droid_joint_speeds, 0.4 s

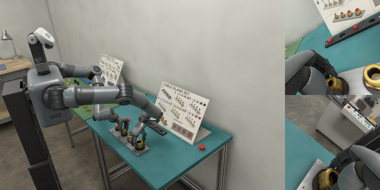R joints 83 35 -124 64 -49 79 15, 464 -168 49, 0 0 -100, -98 -21 0, 42, tips 17 17 123, 26 75 125, 6 76 124, -13 40 64. L joints 70 28 -109 112 36 -93 149, 428 11 48, 0 0 -100, -82 -57 0, 26, tips 17 -25 123, 25 -68 125, 6 -67 125, -13 -41 64. Torso joints 803. Base. Camera 68 -1247 959, 34 82 -45, 90 -42 -9

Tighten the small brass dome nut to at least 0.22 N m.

[-0.24, 0.39, 0.18, 0.12, 0.54, -0.40, 0.92, 0.72, 0.000, 0.004, -0.002, 0.000, -0.004, -0.001, 0.000, -0.004, -0.001, 0.000, 0.000, -0.011, 0.34, 0.38, -0.59, 0.23, -0.93, 1.11, -0.86, 0.88, 0.000, -0.012, -0.003, 0.000, 0.010, -0.004, 0.000, 0.007, -0.002, 0.000, 0.000, -0.011, 0.001, 0.000, 0.000, 0.000]
